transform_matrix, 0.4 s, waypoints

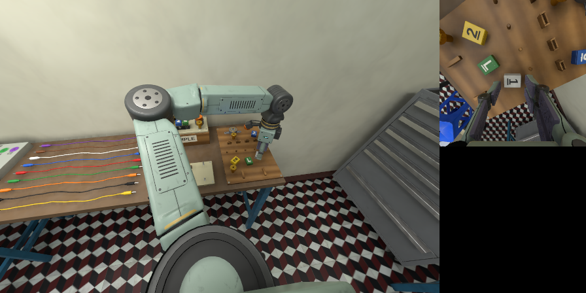R 629 -237 38, 0 0 -100, 88 -47 0, 46. Base. Head -7 47. Camera 235 -9 516, 68 -8 -73, -12 -99 0
matrix: 0.474 0.880 0.000 0.629 0.880 -0.474 0.003 -0.237 0.003 -0.002 -1.000 0.038; gripper: 0.046
base: 0.000 0.000 0.000
head: -0.119 0.819

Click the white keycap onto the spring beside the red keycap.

matrix: 0.475 0.880 -0.001 0.629 0.880 -0.475 0.002 -0.237 0.001 -0.002 -1.000 0.022
head: -0.119 0.817
